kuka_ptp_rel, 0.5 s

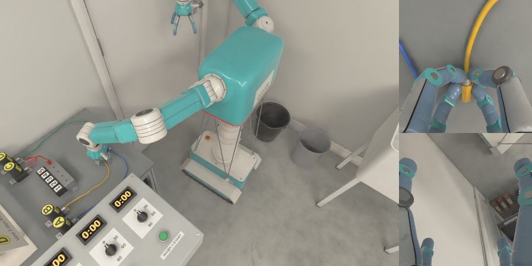R joints 120 42 -74 94 120 -96 -10, 392 -53 274, 0 0 -100, 0 100 0, 126, tips 0 -73 123, 72 0 123, 0 72 123, -72 0 123. L joints 48 114 -79 91 -63 53 111, 318 668 12, 12 -1 -99, -61 79 -8, 11, tips 0 11 122, 9 0 121, 0 -14 122, -17 0 122. Torso joints 341. Base. Camera -315 883 982, 30 -49 -82, -82 -56 4

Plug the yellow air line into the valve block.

R: PTP_REL {A1 -0.01, A2 0.09, A3 0.02, A4 0.12, A5 0.01, A6 0.03, A7 0.03}
L: PTP_REL {A1 0.86, A2 1.38, A3 1.69, A4 0.29, A5 -0.37, A6 3.13, A7 0.26}
L: GRIP(0.0)
L: SET_thumb({thumb_x 0.0, thumb_y 1.8, thumb_z 1.5})
L: SET_index({index_x 2.4, index_y 0.0, index_z 2.7})
L: SET_middle({middle_x 0.0, middle_y -2.6, middle_z 2.9})
L: SET_ring({ring_x -2.7, ring_y 0.0, ring_z 2.4})
